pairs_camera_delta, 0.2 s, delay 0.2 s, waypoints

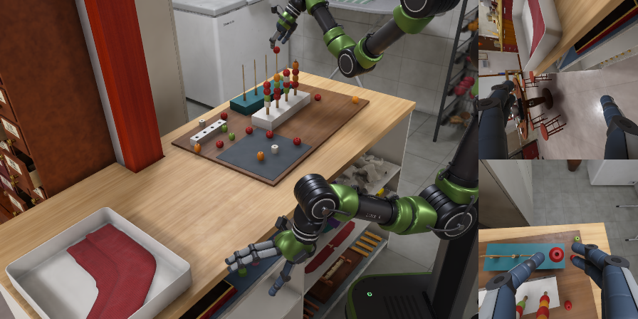R 157 -479 1805, -23 48 84, 66 -56 50, 41, tips 0 -30 146, 12 28 147, -12 28 146. L 33 259 970, -74 64 20, 63 55 55, 126, tips 0 75 145, 12 -74 147, -12 -74 147. Base. Camera 861, -6 -83 -56

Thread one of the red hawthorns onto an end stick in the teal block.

R: position x=-1 y=-2 z=-1 grip=-9 thumb thumb_x=+0 thumb_y=+7 thumb_z=+0 index index_x=+0 index_y=-7 index_z=+0 middle middle_x=+0 middle_y=-6 middle_z=+0 | L: position x=+0 y=+0 z=+0 rotation rx=+0.1 ry=+0.0 rz=+0.0 | base forward=+0 left=+0 turn_left=+0.0
